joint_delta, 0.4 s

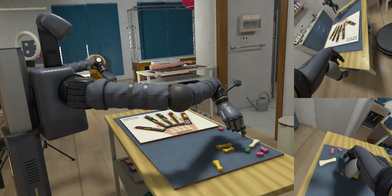R joints 82 50 -85 69 50 -107 144, 601 -505 77, 26 -16 -95, -54 -84 0, 19, tips 15 23 124, 15 71 125, 7 43 74, -10 40 66, -22 39 59. L joints 97 70 -91 76 126 -83 -70, 520 410 163, 0 0 -100, -24 97 0, 20, tips 15 -23 125, 15 -71 126, 7 -44 74, -10 -41 66, -21 -39 60. Torso joints 549. Base. Camera -249 -1002 463, 59 77 -23, 78 -62 -8

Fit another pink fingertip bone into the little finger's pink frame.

R476503512355487520553499t500501500i500500500m500500500r500500500l501500500 L499500500500500500499499t500500500i499499500m500500500r500500500l500500500 B500500500
